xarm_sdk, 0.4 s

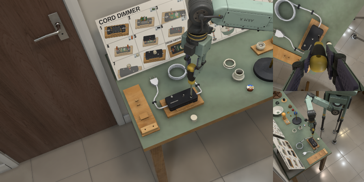R 593 -233 237, 4 7 -100, -95 31 -1, 31. Base. Camera 437 365 966, 35 -48 -80, -91 -40 -15
arm.set_servo_cartesian([593.2, -232.8, 236.7, -179.2, 4.4, -107.7])
arm.set_gripper_position(218)
base.move(0.0, 0.0, 0.0)

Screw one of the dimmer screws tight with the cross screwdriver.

arm.set_servo_cartesian([591.3, -232.2, 232.7, -179.9, 4.1, -126.5])
arm.set_gripper_position(0)
